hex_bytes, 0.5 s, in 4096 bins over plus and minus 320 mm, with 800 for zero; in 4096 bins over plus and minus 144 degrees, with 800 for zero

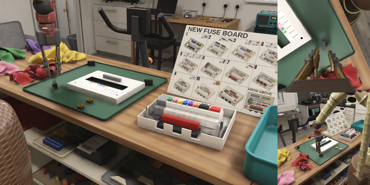R -377 400 1106, 0 100 -1, -90 -1 -44, 28. Base. Camera 480, 0 42 91, 100 0 0

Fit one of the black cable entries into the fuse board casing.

8048018C78007FF80BC98800800800
